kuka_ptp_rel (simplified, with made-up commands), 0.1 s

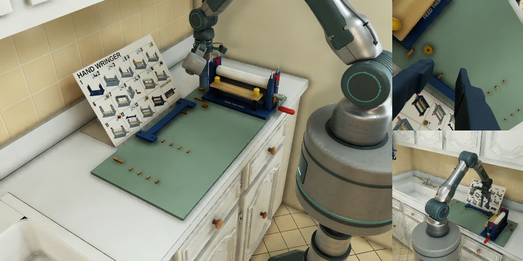R joints 28 40 97 4 45 -39, 537 -253 170, -1 6 -100, -15 99 6, 40. Torso joints 330. Base. Camera 290 936 852, 18 -78 -60, -98 -22 -2

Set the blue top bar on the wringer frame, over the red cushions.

PTP_REL {A1 -1.58, A2 2.51, A3 -3.38, A4 -0.14, A5 1.26, A6 -6.34}
